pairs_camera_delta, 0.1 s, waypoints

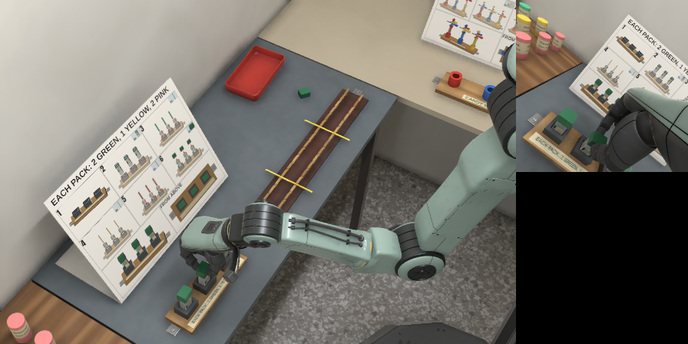R -115 201 1579, -2 61 79, -87 -40 28, 4, tips 20 40 148, 24 73 150, 8 54 76, -13 52 68. Base. Camera 1449, 1 -62 -78

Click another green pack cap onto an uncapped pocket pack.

position x=+0 y=+5 z=+5 rotation rx=-0.1 ry=+0.4 rz=-0.3 grip=-4 thumb thumb_x=+2 thumb_y=+26 thumb_z=-10 index index_x=+2 index_y=-26 index_z=-10 middle middle_x=+0 middle_y=+0 middle_z=+0 ring ring_x=+0 ring_y=+0 ring_z=+0 | base forward=+0 left=+0 turn_left=+0.0
